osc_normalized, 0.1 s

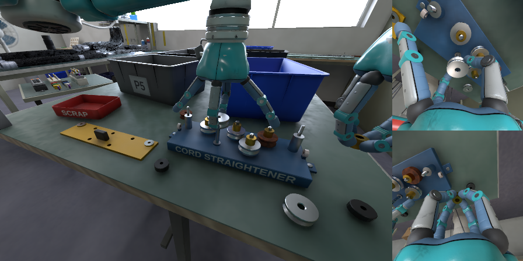R 386 -110 102, 0 1 -100, -91 -42 0, 10, tips 0 -12 123, 11 0 123, 0 12 122, -13 0 123. L 406 83 82, -1 -1 -100, 100 0 -1, 32, tips 0 24 122, 91 0 113, 0 -22 122, -94 0 110. Base. Head 22 32. Camera 161 33 213, 78 31 -54, 37 -93 0

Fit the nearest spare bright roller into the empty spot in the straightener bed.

[0.000, 0.000, 0.000, 0.000, 0.000, 0.000, 1.00, 0.000, 0.000, 0.000, 0.000, 0.000, 0.000, 0.000, 0.000, 0.000, 0.000, 0.000, 0.000, 0.002, 0.000, -0.013, 0.000, 0.000, 0.000, 0.72, 0.000, 0.000, 0.000, 0.000, 0.000, 0.000, 0.000, 0.000, 0.000, 0.000, 0.000, 0.000, 0.000, 0.000, 0.000, 0.000, 0.000]
